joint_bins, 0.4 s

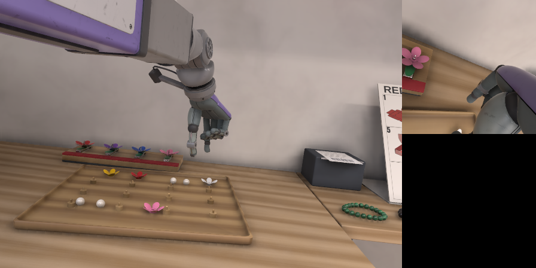R joints 7 88 131 -8 -53 14, 763 -87 80, -2 2 -100, 95 -31 -3, 27, tips 15 16 122, 15 79 123, 6 36 87, -8 31 78, -18 32 70. Torso joints 627. Base. Camera 77 -215 225, 97 18 -16, 20 -98 9

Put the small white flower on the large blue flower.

133 120 120 119 130 146 68 128 126 128 128 126 128 128 128 128 128 129 128 128 128 128 128 128 128 128
